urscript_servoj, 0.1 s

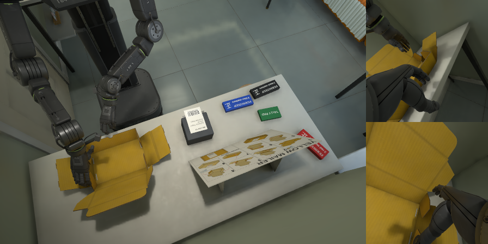R joints 42 12 -30 59 8 -72 43, 644 -199 873, -14 6 -99, 91 -39 -15, 81, tips 13 -31 89, 17 110 89, 3 110 90, -11 111 88, -26 104 71. L joints 23 6 -63 78 -5 -42 39, 470 -106 798, 17 -11 -98, -82 54 -21, 50, tips 13 -8 105, 20 -71 106, 6 -71 105, -8 -34 56, -18 -33 50. Torso joints 823. Base. Camera 945 59 1740, -35 15 -92, 39 92 0
servoj([0.7294, 0.2080, -0.5157, 1.0275, 0.1482, -1.2562, 0.7570]) # right
rq_move(0) # right
set_thumb([0.013, -0.031, 0.089]) # right
set_index([0.017, 0.110, 0.089]) # right
set_middle([0.003, 0.110, 0.090]) # right
set_ring([-0.011, 0.111, 0.088]) # right
set_little([-0.026, 0.104, 0.071]) # right
servoj([0.4048, 0.1002, -1.0977, 1.3610, -0.0949, -0.7318, 0.6798]) # left
rq_move(96) # left
set_thumb([0.013, -0.008, 0.105]) # left
set_index([0.020, -0.071, 0.106]) # left
set_middle([0.006, -0.071, 0.105]) # left
set_ring([-0.008, -0.034, 0.056]) # left
set_little([-0.018, -0.033, 0.050]) # left
set_torso([0.823])
set_base([0.000, 0.000, 0.0000])

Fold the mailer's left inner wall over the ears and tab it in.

servoj([0.7041, 0.2209, -0.5138, 1.0709, 0.1476, -1.2733, 0.7622]) # right
set_ring([-0.011, 0.111, 0.087]) # right
set_little([-0.026, 0.106, 0.070]) # right
servoj([0.3844, 0.0981, -1.0984, 1.3786, -0.1241, -0.7481, 0.6976]) # left
rq_move(95) # left
set_index([0.020, -0.071, 0.105]) # left
set_middle([0.005, -0.071, 0.106]) # left
set_base([0.007, 0.003, -0.0034])
